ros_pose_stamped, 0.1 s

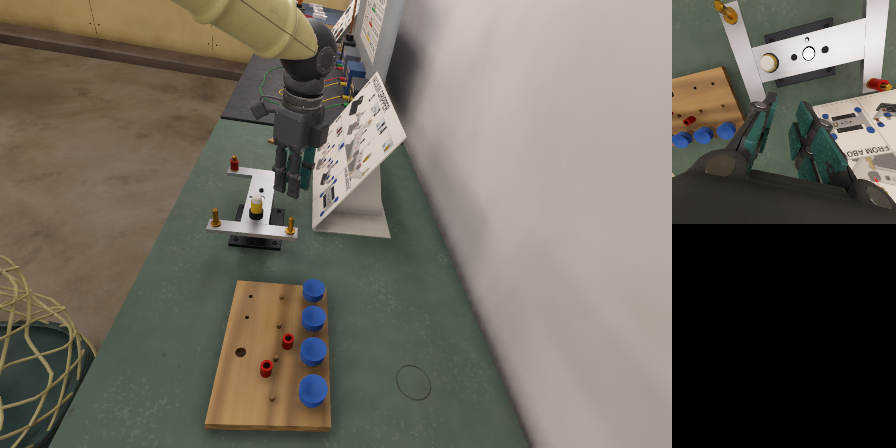R 820 -19 1022, -1 0 -100, 57 82 0, 26. Camera 762 -584 1390, 21 75 -62, 98 -13 17
pose: {position: {x: 0.8203, y: -0.0191, z: 1.0220}, orientation: {x: -0.299, y: -0.954, z: -0.001, w: 0.003}}
gripper: {position: 0.0260}

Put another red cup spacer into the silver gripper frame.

pose: {position: {x: 0.8137, y: -0.0741, z: 1.0157}, orientation: {x: -0.287, y: -0.958, z: -0.001, w: 0.003}}
